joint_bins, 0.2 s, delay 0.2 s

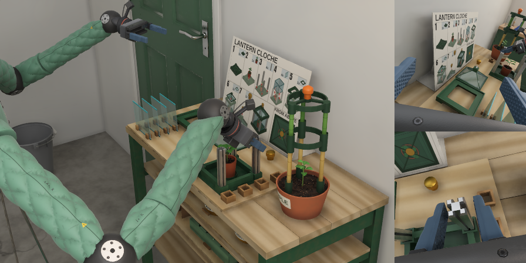R joints 44 48 -40 110 -139 70 32, 869 -288 129, 71 16 -69, 22 -98 0, 34. L joints 15 53 1 118 -78 45 -32, 738 360 288, 62 -78 -12, -78 -62 3, 110. Torso joints 628. Base. Camera 253 -1645 970, 27 84 -47, 95 -32 -4

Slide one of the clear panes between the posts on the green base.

127 134 131 141 138 129 124 43 128 128 128 128 128 128 128 255 128 128 128 128
